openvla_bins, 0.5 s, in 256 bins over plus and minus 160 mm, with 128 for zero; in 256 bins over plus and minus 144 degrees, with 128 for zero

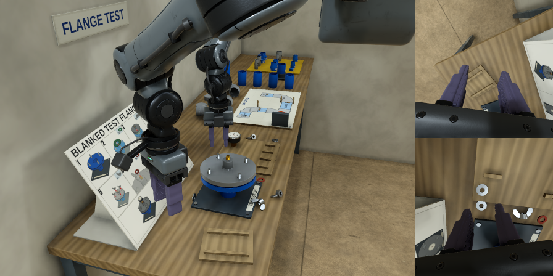R 39 14 1153, 3 89 46, 100 -2 -2, 35. L -81 127 684, 3 89 45, -59 -35 73, 47. Base. Camera 636, -3 -89 -45

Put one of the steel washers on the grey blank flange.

128 144 148 128 130 129 96 128 128 128 128 128 128 128 128 128 128
